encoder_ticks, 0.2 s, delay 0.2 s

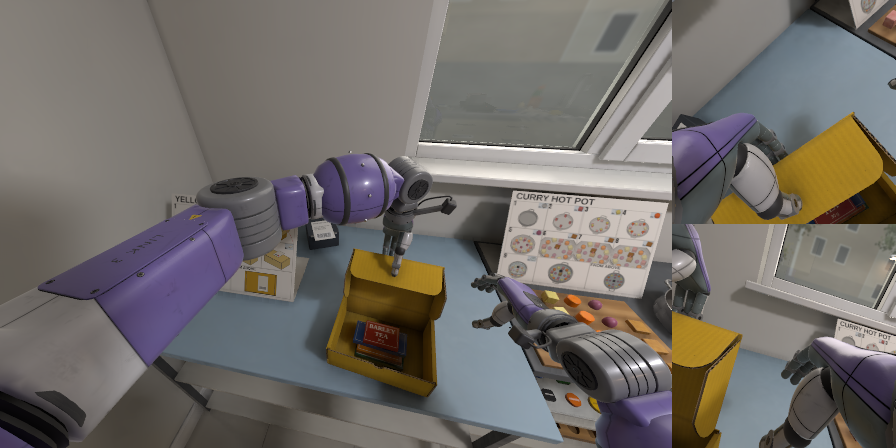R joints 19 37 -7 121 25 -54 39, 496 -218 956, 34 30 -89, 94 -12 32, 73, tips 15 3 125, 21 91 126, 4 91 125, -12 92 122. L joints 100 7 -86 63 77 -86 52, 529 -30 990, -51 3 -86, -86 5 51, 40, tips 15 -19 124, 21 -74 125, 4 -74 125, -12 -75 122. Torso joints 489. Base. Camera 139 21 1396, 78 19 -60, 24 -97 0
2260,2470,1967,3430,2333,1430,2488,73,15,3,125,21,91,126,4,91,125,-12,92,122,3190,2131,1069,2761,2923,1075,2639,40,15,-19,124,21,-74,125,4,-74,125,-12,-75,122,489,0,0,2048

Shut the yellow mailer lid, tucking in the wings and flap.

2195,2350,2096,3462,2458,1222,2374,73,15,3,125,21,91,126,4,91,125,-13,91,122,3189,2130,1069,2759,2921,1077,2638,36,16,-23,124,21,-73,125,4,-74,125,-12,-75,122,489,0,0,2048
